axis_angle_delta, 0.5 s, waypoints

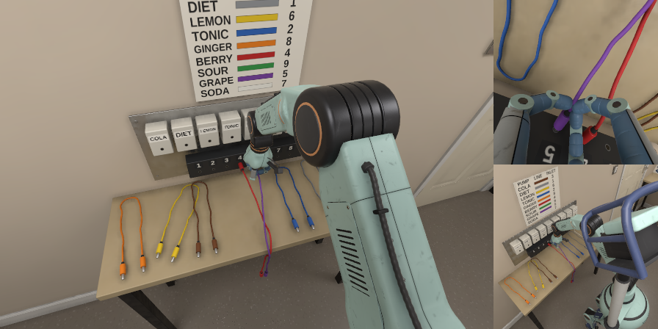R 598 -6 909, 17 0 -99, 5 100 1, 2, tips 0 -13 134, 1 2 133, -9 6 132. Base. Camera 52 187 1515, 69 -20 -69, -28 -96 0

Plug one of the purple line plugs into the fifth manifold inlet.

position: 0.6 -0.1 0.5; rotation: 0.04 -1.00 0.00 3.2; gripper: 1.0; thumb: 0.0 1.9 -1.5; index: -2.2 -1.4 -2.5; middle: 2.0 -1.2 -2.0
base: 0.0 0.0 0.0
